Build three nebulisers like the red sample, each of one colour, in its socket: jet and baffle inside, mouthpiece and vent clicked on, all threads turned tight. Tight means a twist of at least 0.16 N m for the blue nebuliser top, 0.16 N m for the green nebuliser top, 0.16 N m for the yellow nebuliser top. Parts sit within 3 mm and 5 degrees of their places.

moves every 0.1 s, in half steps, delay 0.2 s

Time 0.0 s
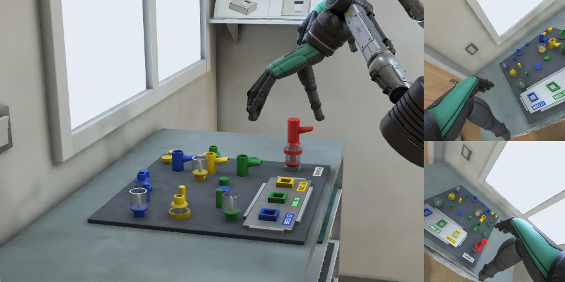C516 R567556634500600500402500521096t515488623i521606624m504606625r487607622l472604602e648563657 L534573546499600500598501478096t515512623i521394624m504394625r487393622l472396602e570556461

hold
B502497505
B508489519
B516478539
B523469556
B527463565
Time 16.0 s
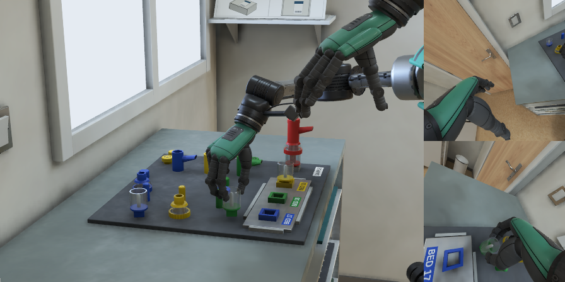C516 R511616571500600500421499439031t515522624i524569626m506569625r490540563l479539556e575580657 L546554482500600500599500511096t515512623i521394624m504394625r487393622l472396602e614558433

R574436560500518500500t502513498i499492498m500494498r500500497l500500498
R583464567500520500500t502514497m500493498r500500497l500500498
R585490569500522498500t502515497l500500498
R576508558500520498500i499492498r500501498l500501498
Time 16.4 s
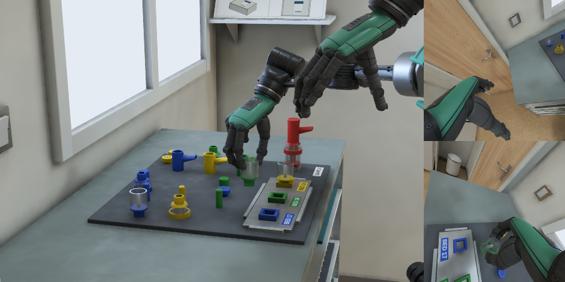C516 R523605581499600500415499447031t515522624i524568625m506568625r490540560l479540554e585575667 L546554482500600500599500511096t515512623i521394624m504394625r487393622l472396602e614558433

R558516544500514498500
R535512528500508498500r500501499l500501499
hold
R504502502r499501499l500501499
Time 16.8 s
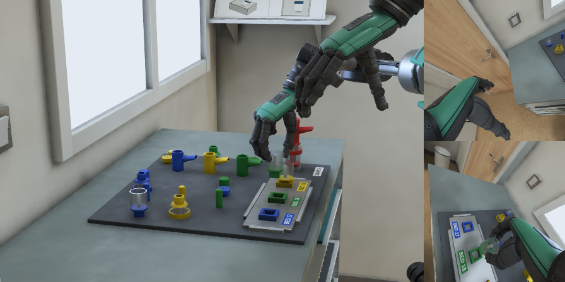C516 R535607591499600500410499457031t515522624i524568625m506568625r491541558l479541552e598573676 L546554483500600500599500511096t515512623i521394624m504394625r487393622l472396602e614558433

hold
hold
R500518500r500501499
R500536500500502502500
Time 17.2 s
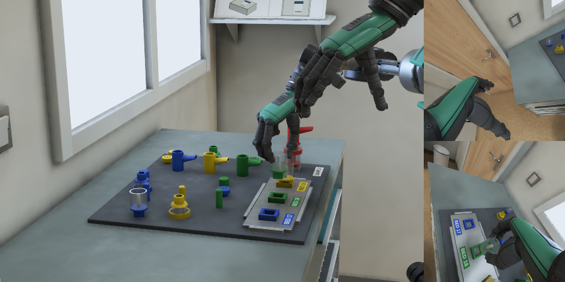C516 R535608591500600500410500457031t515522624i524568625m506568625r490541557l478542551e598573676 L546554482500600500599500511096t515512623i521394624m504394625r487393622l472396602e614558433

R500548500
R500548500500502504500
R500538500
R502528500
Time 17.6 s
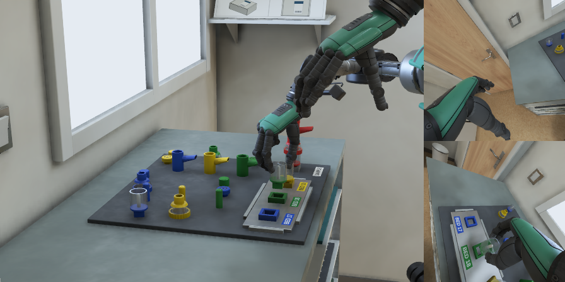C516 R535616591499600499409499458031t515522624i524568625m506568625r490542556l478542551e599575676 L546554482500600500599500511096t515512623i521394624m504394625r487393622l472396602e614558433

R502522500
R500518500
R500510500
R500504500
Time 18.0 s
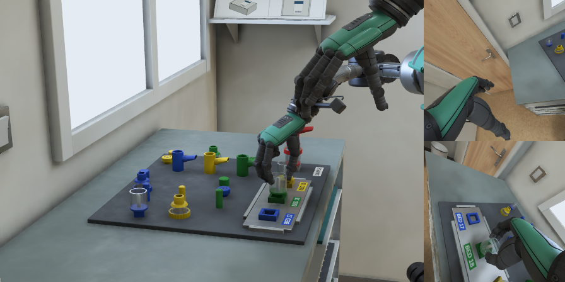C516 R535621591498600499409498458031t515522624i524568625m506568625r490542556l478542551e600576677 L546554482500600500599500511096t515512623i521394624m504394625r487393622l472396602e614558433

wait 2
Rt501508499i499496499m500497499
R500500502t500499500i500499500m500499500
Ri500501500m500501500
Rt500499500i500502500m500502500
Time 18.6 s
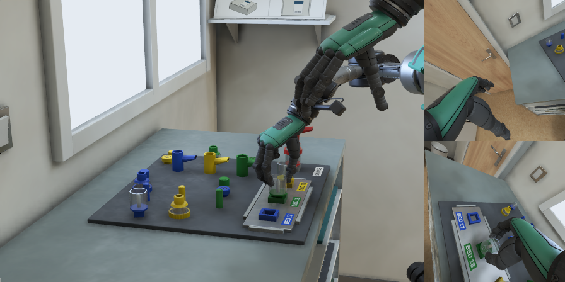C516 R535621591498600499409498458032t515521625i524569626m506569625r490542556l478542551e600576677 L546554482500600500599500511096t515512623i521394624m504394625r487393622l472396602e614558433

Rt500499500i500502500m500503500
Rt500497500i500503500m500503500
Rt500494500i500507500m500506500r500500503l500499503
Rt500497500i500506500r500499504
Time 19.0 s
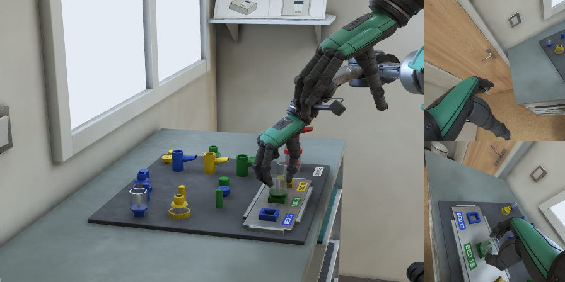C516 R535621591498600499409498458037t515519625i524571626m506572626r490542556l478542551e600576677 L546554482500600500599500511096t515512623i521394624m504394625r487393622l472396602e614558433

Rr500498507l501498506
Rl500499503
R500488498t500498500i500502500m500503500r500499504l500500503
R500468498r500500502l500500502
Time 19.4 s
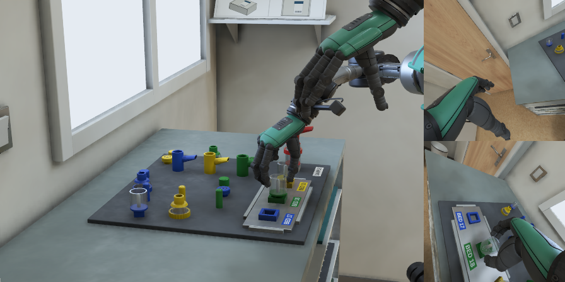C516 R535621591498600499409498458045t515516625i524577626m506577626r490540563l478540556e600576677 L546554482500600500599500511096t515512623i521394624m504394625r487393622l472396602e614558433

R480448496500506500500r500500502
R441438490500516500500e445490470
R405448482500528498500r500500501l500500501e417494451
R384470476500534498500
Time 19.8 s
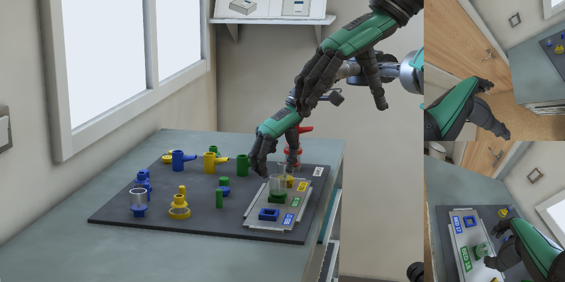C516 R531613590498600499407498462049t515514625i524579626m506579626r490540565l478540558e595575674 L546554483500600500599500511096t515512623i521394624m504394625r487393622l472396602e614558433

R378492475500536498500
R376498477500536500500l501499501
R380500479500536502500
R380504477500536502500
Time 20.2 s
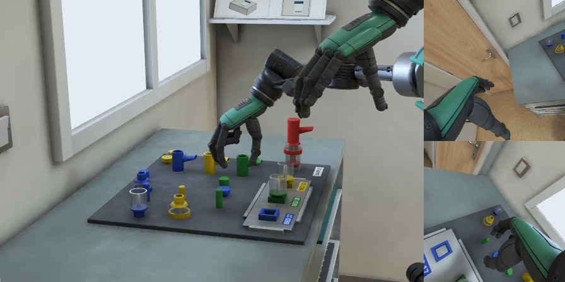C516 R507609585500600500401500485050t515514625i524579626m506579626r490540566l478540559e577576660 L546554482500600500599500511096t515512623i521394624m504394625r487393622l472396602e614558433

R378508477502536502500
R376514477502536500500
R382522479502536500500
R387528480500534502500
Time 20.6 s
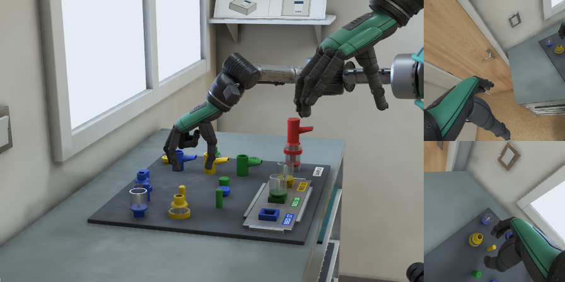C516 R483610581501600500400501509050t515514625i524579626m506579626r490540566l479539560e565575641 L546554483500600500599500511096t515512623i521394624m504394625r487393622l472396602e614558433

R403530482500530504500
R427526486502522504500
R454518493502514502500
R478510500
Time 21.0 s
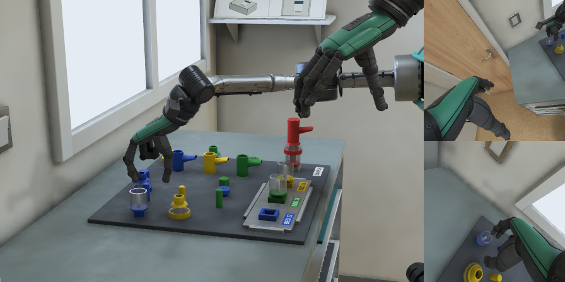C516 R463615576501600500404501529050t515514625i524579626m506579626r490540566l479539560e558573617 L546554482500600500599500511096t515512623i521394624m504394625r487393622l472396602e614558433

hold
R500502502
hold
R500502500
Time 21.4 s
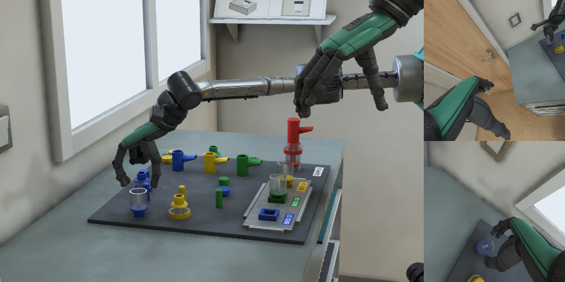C516 R461616576501600500405501532050t515514625i524579626m506579626r490540566l479539560e558573612 L546554483500600500599500511096t515512623i521394624m504394625r487393622l472396602e614558433

R498510500500502502500
R496522498t500502500i500497500m500497500
R498532498t500505500i500494500m500495500
R498532500t500505500m500494500
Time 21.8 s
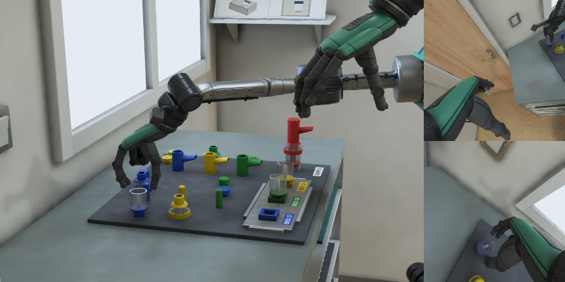C516 R460619576500600500405500532047t515515625i524577626m506578626r490540566l479539560e558574611 L546554482500600500599500511096t515512623i521394624m504394625r487393622l472396602e614558433

R500520502t500505500i500494500m500494500
Rt500505500i500494500m500494500
Rt500504500i500494500m500494500
Rt500501500i500494500m500494500
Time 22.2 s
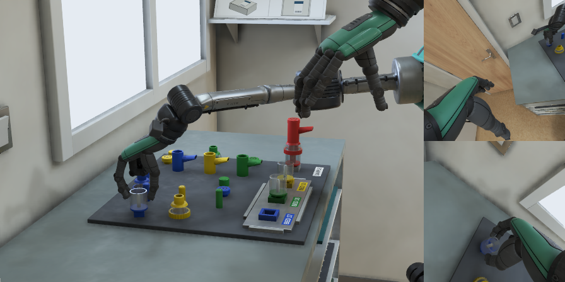C516 R460623576500600500405500532035t515520625i524571626m506571626r490540566l479539560e558576611 L546554482500600500599500511096t515512623i521394624m504394625r487393622l472396602e614558433

Rt500504499i499498499m500498499
R500490500t501510498i499497499m500497498r500501498l500500498
R500472500t501517496i499495498m500496497r500500497
R512452497500492500500i499493499m500494498r500500497l501500497
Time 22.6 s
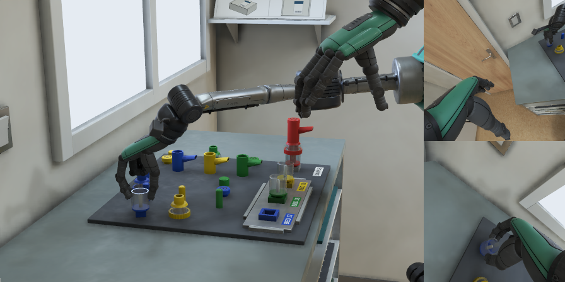C516 R460622576500600500405500532033t515521625i524568626m506569625r490540565l479539559e558575611 L546554482500600500599500511096t515512623i521394624m504394625r487393622l472396602e614558433

R541442492500478500500t501515497i499492498m500493498r500500497
R565442491500468500500r500500497l501501497
R581444491500460500500r500500497
R598442486500452498500r500500497l500500498
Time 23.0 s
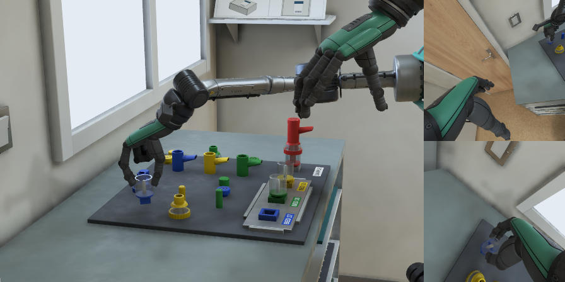C516 R468611575499600500402499518031t515522624i524568625m506569625r490540561l479539555e559573622 L546554482500600500599500511096t515512623i521394624m504394625r487393622l472396602e614558433

R613444482500442498500r500501497l500500498
R625458481500436498500
R631478482498432498500
R635498480498432496500r499501498l500501498
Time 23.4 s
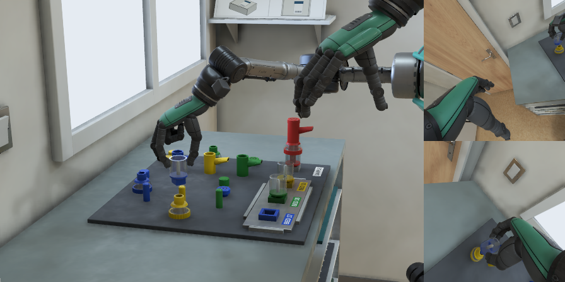C516 R488602572498600501401498484031t515522624i524568625m506569625r490541558l479540553e565572642 L546554482500600500599500511096t515512623i521394624m504394625r487393622l472396602e614558433

R633510480500432496500
R629524480500432498500
R619528480500438498500t502515497r500502499l500501499
R594528486498452498500
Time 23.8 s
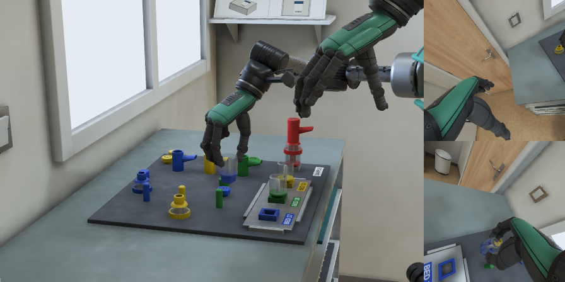C516 R517604568498600500422499437031t515522624i524568625m506569625r490542556l478541551e574575656 L546554482500600500599500511096t515512623i521394624m504394625r487393622l472396602e614558433

R563520491498468498500
R531512495500482498500
hold
hold
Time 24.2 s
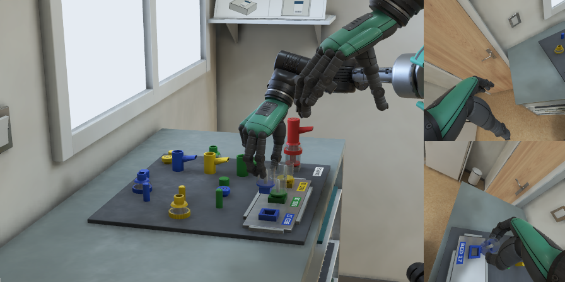C516 R528608567499600500436500423031t515522624i524568625m506569625r490543556l478542551e578577661 L546554483500600500599500511096t515512623i521394624m504394625r487393622l472396602e614558433

R500500500
hold
R502512500498502498500
R502530502496502500500
R502544502494500499500
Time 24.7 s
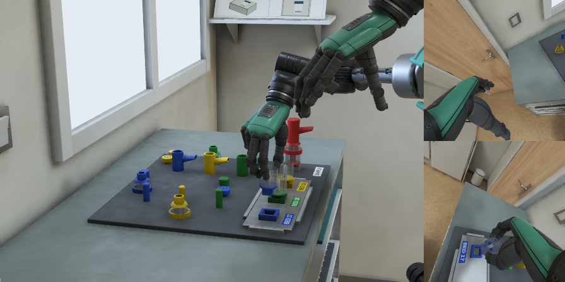C516 R528608566500600500436500423031t515522624i524568625m506569625r490543556l478542551e578578661 L546554482500600500599500511096t515512623i521394624m504394625r487393622l472396602e614558433

R502548502
R502540500
R502530500
R502522500
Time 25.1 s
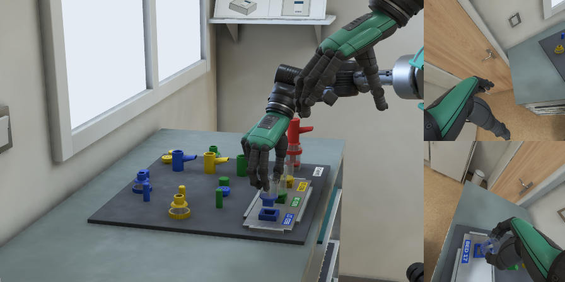C516 R529616567500600497436498423031t515522624i524568625m506569625r490543556l478542551e580581662 L546554483500600500599500511096t515512623i521394624m504394625r487393622l472396602e614558433

R502518500
R500512500
R500506502
hold
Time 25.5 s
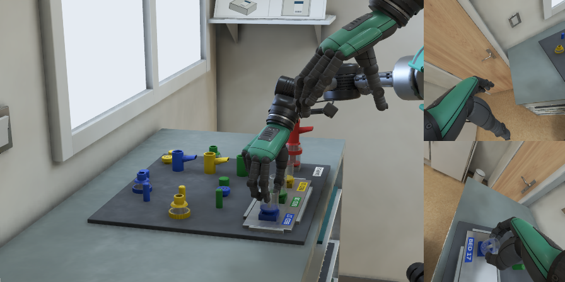C516 R529621567500600497436498423031t515522624i524568625m506569625r490543556l478542551e581582663 L546554482500600500599500511096t515512623i521394624m504394625r487393622l472396602e614558433

hold
R500502500t502513497m500494498
R500500500t501506499i500497499m500497499
Rt500499500i500501500m500501500
Ri500501500
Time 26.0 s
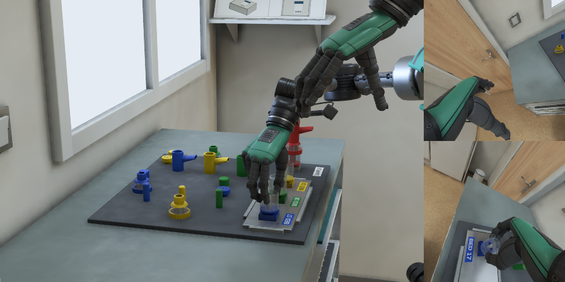C516 R529621567500600497436498423031t515522624i524568625m506569625r490543556l478542551e581582663 L546554482500600500599500511096t515512623i521394624m504394625r487393622l472396602e614558433

Rt500499500i500502500m500502500
Rt500498500i500502500m500502500
Rt500496500i500504500m500504500
Rt500495500i500506500m500505500r500498504l500499504
Rt500498500l500499503
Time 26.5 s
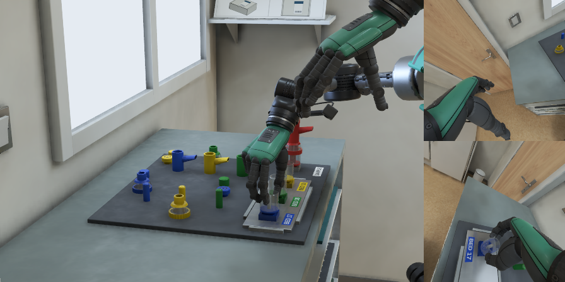C516 R529621567500600497436498423037t515520624i524571625m506572625r490543556l478542551e581582663 L546554482500600500599500511096t515512623i521394624m504394625r487393622l472396602e614558433

Rr500498507l501498505
R500486500t500506500i499495500m500495500r500499507l501498506
R500464500m500495500l501499505
R476452520500510500500t500505500i500495500m500495500
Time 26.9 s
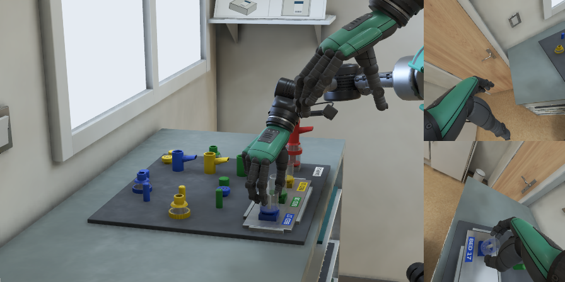C516 R529620567500600497436498423042t515518624i524575625m506575625r490540563l479539557e581582663 L546554482500600500599500511096t515512623i521394624m504394625r487393622l472396602e614558433

R434458553500526500500t500504500i500495500m500496500
R401482582502540500500t500504500
R394506587504542500500m500498499
R412526573504534498500t500501500m500499500
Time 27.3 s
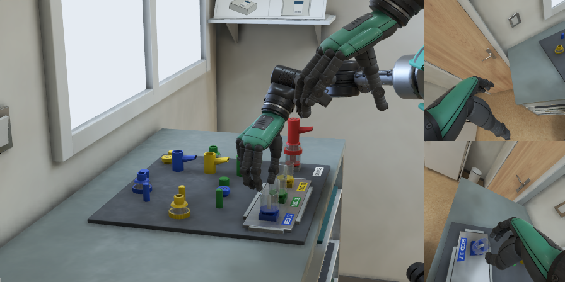C516 R521613573500600498428498431031t515523624i524569626m506569625r490540566l479539559e581579663 L546554482500600500599500511096t515512623i521394624m504394625r487393622l472396602e614558433

R438538552504524498500t500503500i500498500m500498500
R465532530502514500500t500501500i500501500m500500501
R487518513i500501500
R498504504500502502500t500499500
